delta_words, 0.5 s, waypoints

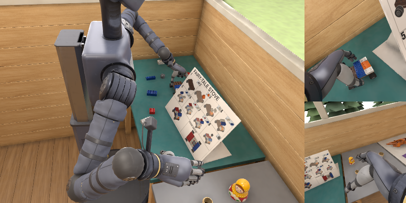R 117 580 393, 24 71 66, 94 0 -34, 96, tips 15 -12 123, 21 106 124, 4 106 125, -13 107 122, -28 104 102. L 215 866 1148, 3 98 -18, -99 0 -15, 74, tips 15 -2 125, 24 -91 126, 6 -92 125, -10 -41 62, -22 -39 56. Base. Camera 1723, 3 67 74, 100 -5 0

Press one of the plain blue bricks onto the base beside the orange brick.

R right 0 L left 34 down 9 near 11 tipaway 10 ccw 1 tipleft 2 close 2t500500500i500501500m500502500r500500504l500499502
